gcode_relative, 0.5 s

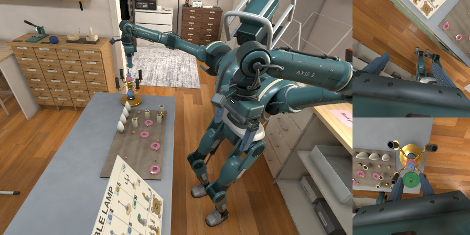R 468 -477 266, 0 0 -100, -11 -99 0, 40. L 370 348 402, 0 0 -100, 0 -100 0, 110. Base. Camera 688 653 763, -34 -71 -62, -92 40 5

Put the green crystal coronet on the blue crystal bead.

T1 G91 G1 X9.7 Y-3.7 Z-19.2 A0.0 B0.0 C0.0 S30.0
